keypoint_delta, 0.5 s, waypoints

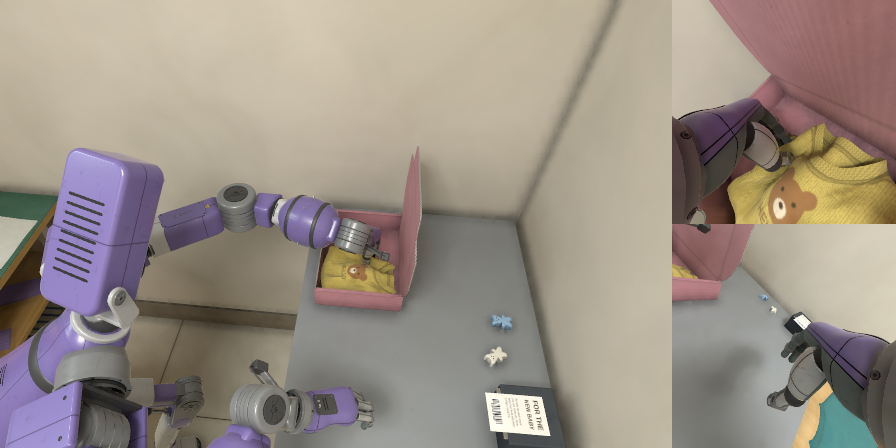R 15 872 303, 14 99 4, 96 -14 26, 62, tips 15 8 124, 21 86 125, 4 85 125, -13 86 121. L 99 978 760, 0 100 0, -39 0 -92, 12, tips 15 -34 124, 21 -60 125, 4 -62 125, -13 -62 122. Base. Camera 1002, 1 74 67, 100 -1 0

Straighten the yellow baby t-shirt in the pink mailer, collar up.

R500500500496501499505500501t500500500i500499500m500500500r500500500 L500500500495501487506501513t500509501i498494501m500497500r500498500 B500500500
